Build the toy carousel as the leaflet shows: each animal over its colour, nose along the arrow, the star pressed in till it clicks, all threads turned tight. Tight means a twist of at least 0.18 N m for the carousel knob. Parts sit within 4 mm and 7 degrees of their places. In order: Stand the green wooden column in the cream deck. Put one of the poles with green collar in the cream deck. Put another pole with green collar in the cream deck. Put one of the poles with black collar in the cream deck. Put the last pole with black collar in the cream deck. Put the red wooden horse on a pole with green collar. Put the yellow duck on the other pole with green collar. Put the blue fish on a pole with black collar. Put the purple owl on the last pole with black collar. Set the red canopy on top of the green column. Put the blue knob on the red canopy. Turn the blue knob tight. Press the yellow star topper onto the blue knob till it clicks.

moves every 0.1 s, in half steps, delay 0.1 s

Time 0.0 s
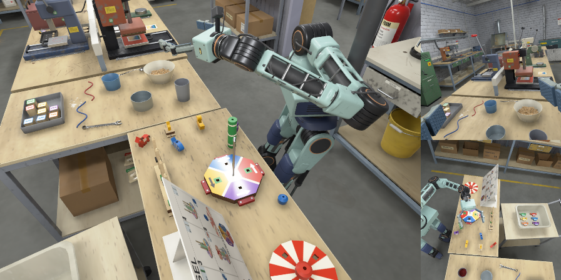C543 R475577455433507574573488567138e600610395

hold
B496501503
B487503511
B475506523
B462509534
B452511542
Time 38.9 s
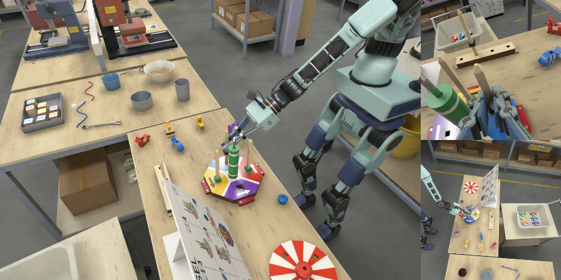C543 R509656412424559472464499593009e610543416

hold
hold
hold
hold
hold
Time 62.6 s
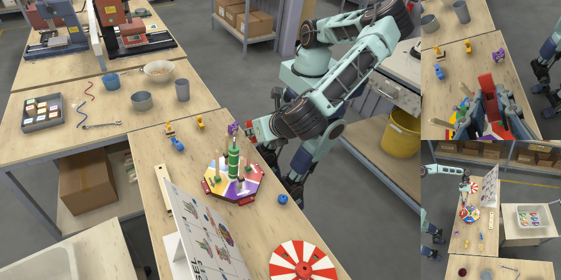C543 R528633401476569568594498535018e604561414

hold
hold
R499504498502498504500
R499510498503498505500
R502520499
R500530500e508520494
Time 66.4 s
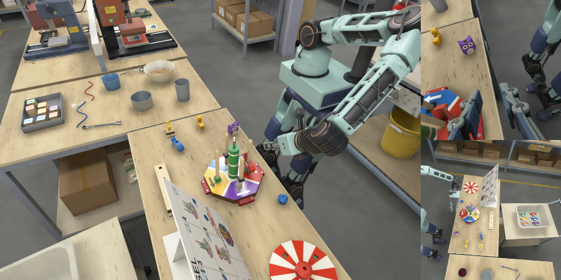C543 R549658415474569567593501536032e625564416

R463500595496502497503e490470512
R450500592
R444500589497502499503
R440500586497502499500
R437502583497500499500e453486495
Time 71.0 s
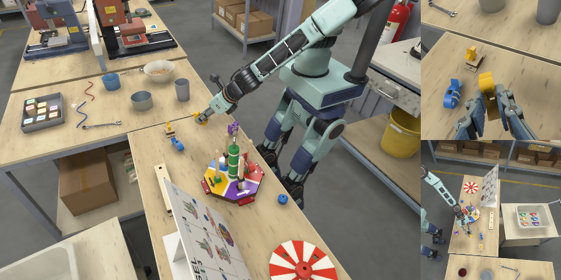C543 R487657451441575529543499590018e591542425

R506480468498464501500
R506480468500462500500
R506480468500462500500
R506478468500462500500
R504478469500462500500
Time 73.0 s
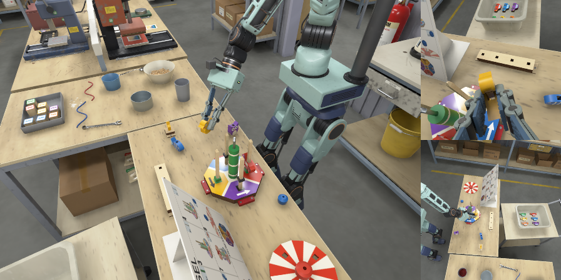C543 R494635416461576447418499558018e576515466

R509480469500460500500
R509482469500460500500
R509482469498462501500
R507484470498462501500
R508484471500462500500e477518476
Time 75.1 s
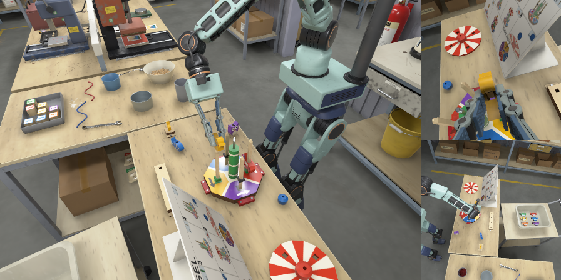C543 R500633393522576439406499465018e556531452

R496516504502500499500
R495512503
R498506501
R500514500
R502528499
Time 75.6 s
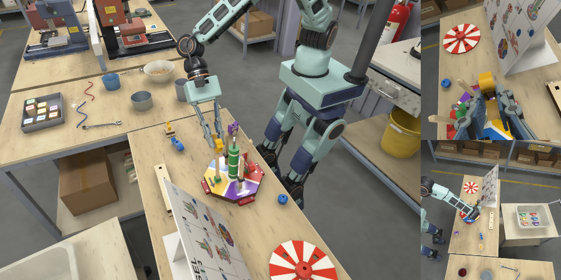C543 R499635394523576439406500465018e554532451

R500542500
R500552500
R498558501e481528480
R499558498e483530479
R499558498
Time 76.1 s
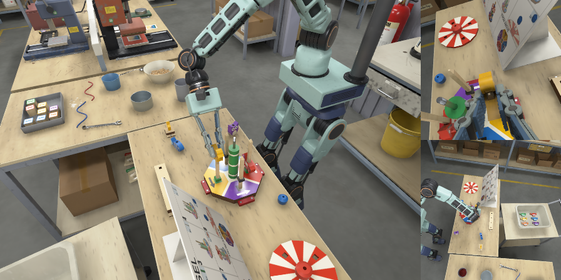C543 R499647394523576439406500465018e550538448

R500558500
R500558500
R500556500
R498548501
R501540502
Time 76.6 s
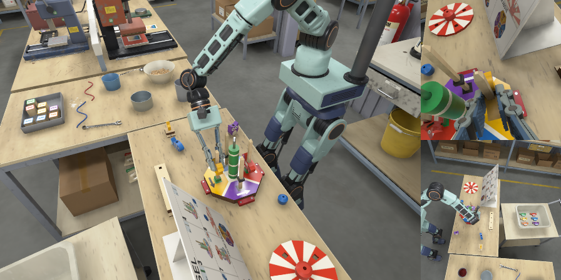C543 R499664394523576440407500464018e543548444

R500528500
R500516500
R500508500
hold
hold
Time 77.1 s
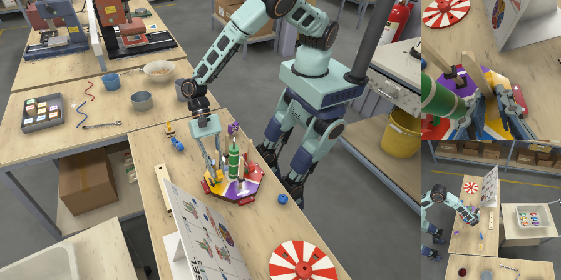C543 R499670394523576440407500464018e542550443

R500500500
hold
hold
R500500500500500500510
R500500500500500500509
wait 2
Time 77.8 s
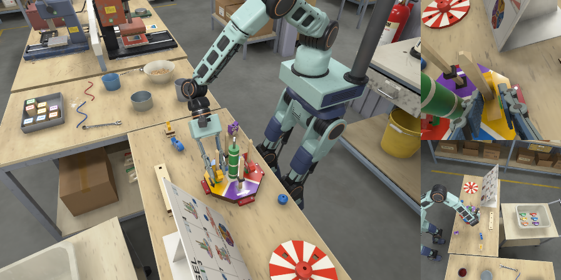C543 R499670394523576440407500464027e542550443

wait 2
R496484511
R492466524
R483454538
R474456547497500499504
R457474562e478500527
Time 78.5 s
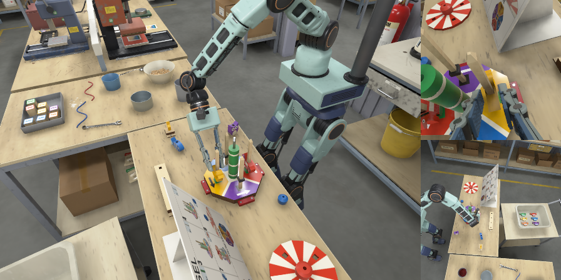C543 R497663398522576439406500465027e542547446

R444496571495500498507e458522528
R439512574492498497500
R435516575492498497503
R435518575492500497500
R435518575493500499503
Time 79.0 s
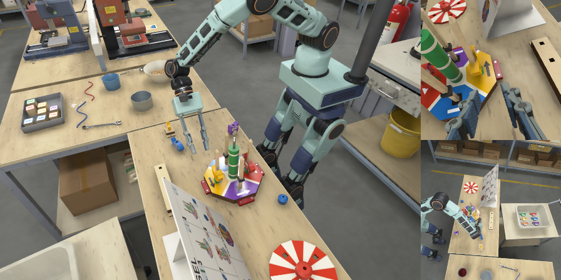C543 R483662417524573436407499464038e531552456

R435518575493500499500
R436516573493500499500
R441516570495500498500
R450514561495500498504
R462512544
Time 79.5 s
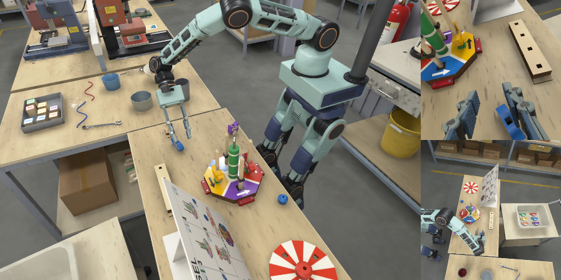C543 R466667437526568432407499463041e517567470

R472508532496502500500
R483504520
R488502513
R494502505500500500500
hold
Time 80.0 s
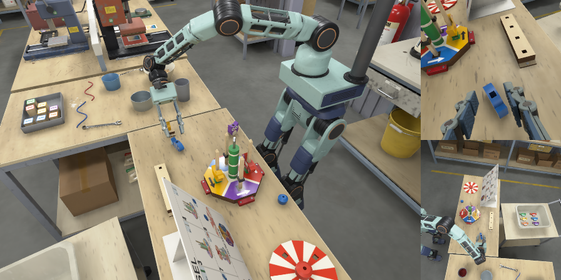C543 R459669445527566430407499464045e512575478

hold
hold
hold
R504520489
R506538481502500499500
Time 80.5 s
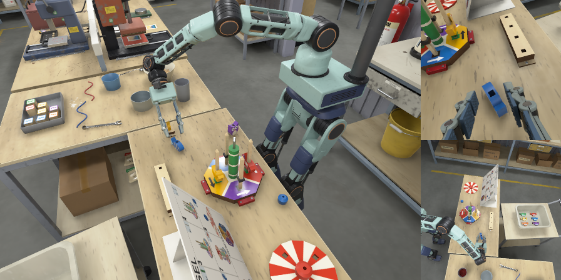C543 R459669445527566430407499463045e512575478

R509546478
R508540480
R506530486
R504518489
R502508495
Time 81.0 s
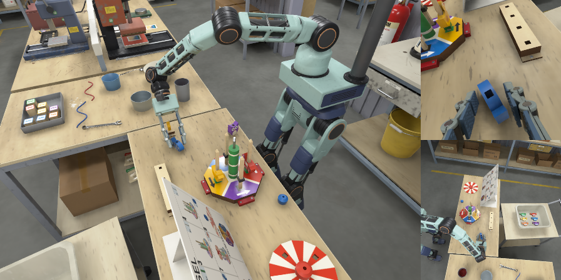C543 R460679440527566430407500463045e511581476

hold
hold
R500500500500500500463
hold
hold
hold
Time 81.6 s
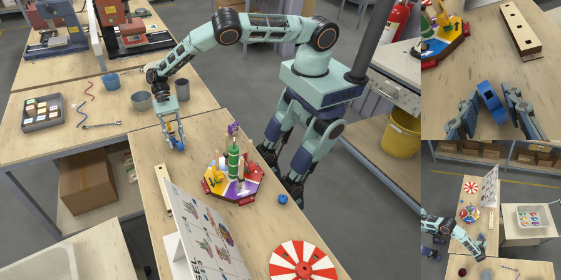C543 R461680440527566430407500463033e511582475

hold
hold
hold
hold
hold
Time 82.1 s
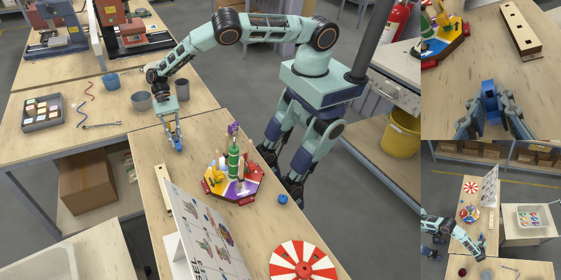C543 R461680440527566430407500463018e511582475

hold
R500480500
R499456503
R497434508
R496422513
R493412521e513454503
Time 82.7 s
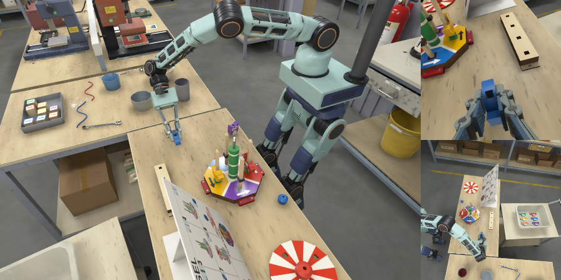C543 R460669441527566430407499464018e513575475

R490410525
R490416525
R492428524
R495448516
R496462511
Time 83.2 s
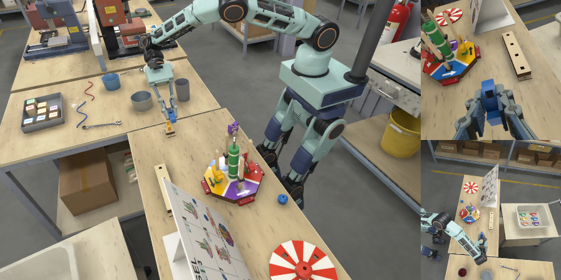C543 R458646448527566430407499464018e516563478

R497476508
R496484506
hold
hold
hold
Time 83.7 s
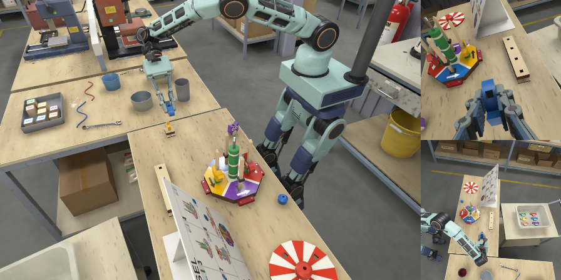C543 R457643449527566430407500463018e517561479

hold
B499501500
B496504500
B490509500
B483516500
B476522500
B470527500
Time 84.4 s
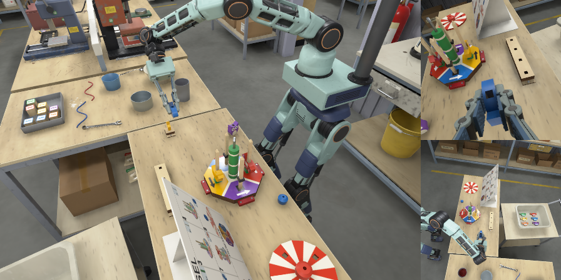C543 R462643447527566430407500463018e522562477

B466531500
B463534500
R502498499 B463534500
B463534500
B465532500
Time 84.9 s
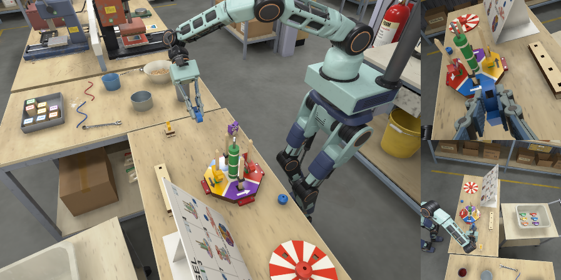C543 R488643437527566430407500464018e550561466

B467530500
B472525500
B478520501
B485514501
B491508500
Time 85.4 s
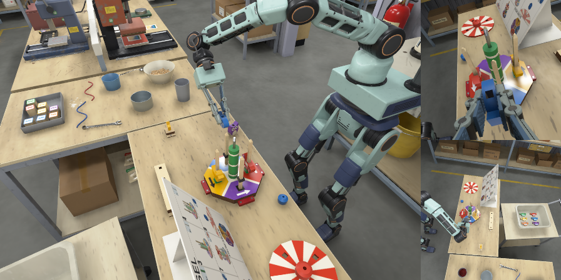C543 R508643429527566430407499463018e568561459

hold
hold
hold
hold
hold
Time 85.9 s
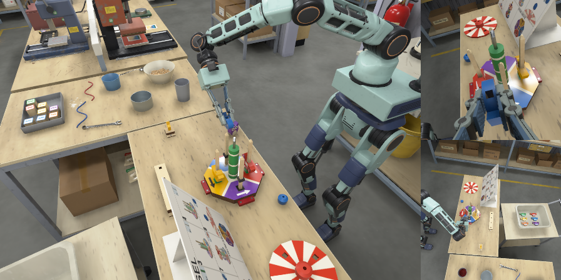C543 R509643429527566430407500463018e569561459

R501482497500508500500
R499464494500516500500
R502454490500524500500
R500454487500530500500
R499458485502534499500
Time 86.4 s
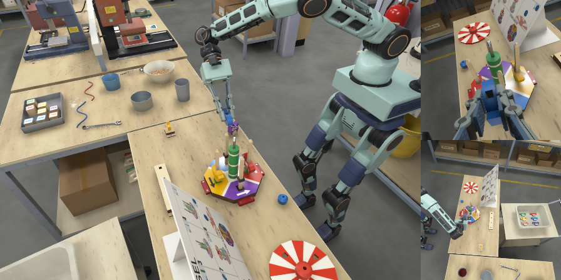C543 R509635427517566427403499477018e576550457

R499468485502536499500
R500480487500536500500
R500488487500534500500
R499492485499536498500
R500496487501536497500
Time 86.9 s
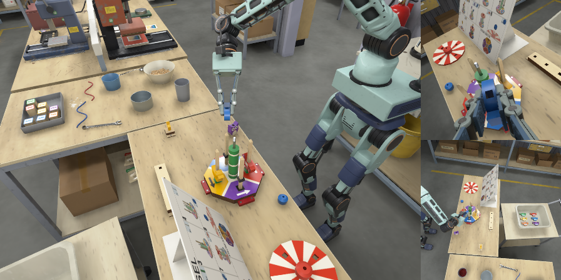C543 R509628423491566425401499511018e588536453

R500500487502536499500
R500500487500536500500
R500500487500536500500
R498500487500536500500
R500500487502534499500e545476482
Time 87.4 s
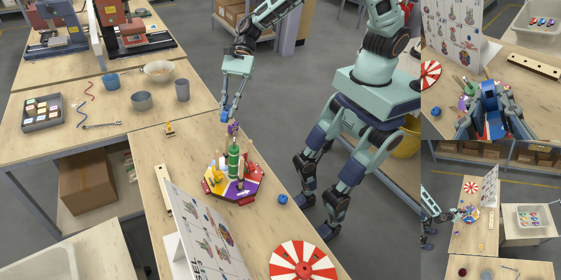C543 R509628420469566431409500541018e598528450

R500500487502536499500e546478481
R500500487500536500500
R498500487500536500500
R500500487500536500500
R500502487502536499500
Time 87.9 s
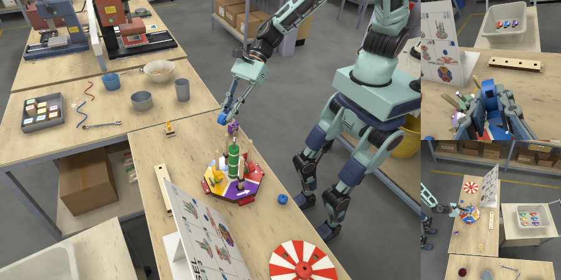C543 R508628416446566447430500571018e611522446

R501500488502536499500
R501500488500536500500
R502502490500534500500
R500506491500530500500
R499518494500522500500
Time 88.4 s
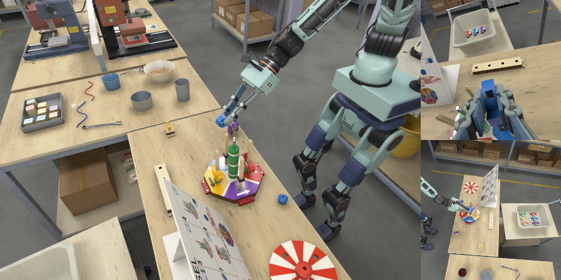C543 R509628414433566466454500589018e618520441

R500528496500512500500
R499528498
R500520500
hold
R500502500
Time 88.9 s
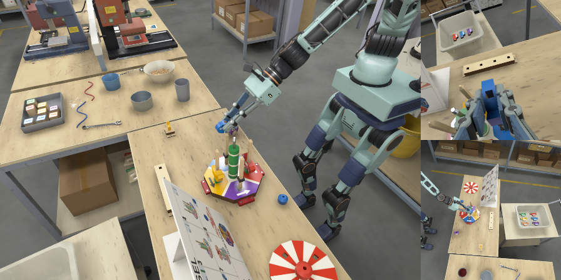C543 R509634412430566473464500593018e620525432

hold
hold
hold
R503504496502502504500
R504506496503502505500
R504504496502502504500
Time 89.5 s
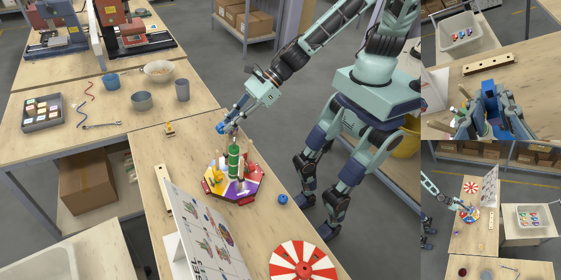C543 R509635412429566474464499593018e620526430

R502504499
R500514500
R499526498
R500538500
R500546500
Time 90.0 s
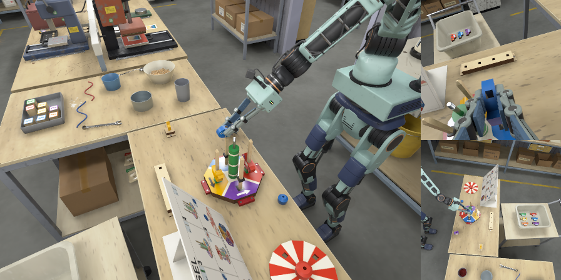C543 R509639412428565475465498594018e620529425

R500552500
R500556500
R500554500
R500552500
R500544500
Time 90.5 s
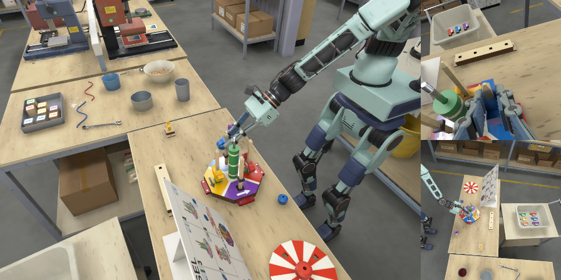C543 R509653412428565475465498594018e616540415

R500534500
R501524502
R501516502
R500508500
hold
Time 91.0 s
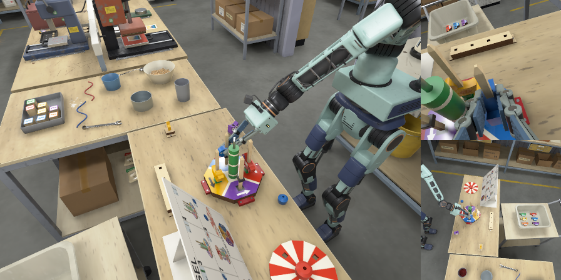C543 R509661412428565475465498594018e613548410

hold
R500504500500500500510
R500504500500500500509
hold
hold
R501498502
